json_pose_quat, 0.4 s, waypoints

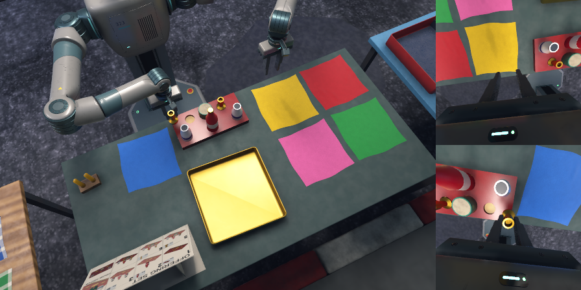R 448 -8 127, -1 0 -100, -1 -100 0, 30. L 484 457 225, 1 0 -100, 0 -100 0, 44. Base. Camera 1146 -39 1274, -38 13 -92, 41 91 -4
{"right": {"position": [0.448, -0.008, 0.127], "rotation": [0.002, 1.000, -0.003, -0.003], "gripper": 0.030}, "left": {"position": [0.484, 0.457, 0.225], "rotation": [0.002, 1.000, -0.001, 0.004], "gripper": 0.044}, "base": [0.000, 0.000, 0.000]}

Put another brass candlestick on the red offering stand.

{"right": {"position": [0.449, 0.067, 0.104], "rotation": [-0.002, 1.000, -0.003, -0.001], "gripper": 0.025}, "left": {"position": [0.484, 0.461, 0.227], "rotation": [0.000, 1.000, 0.000, 0.004]}}
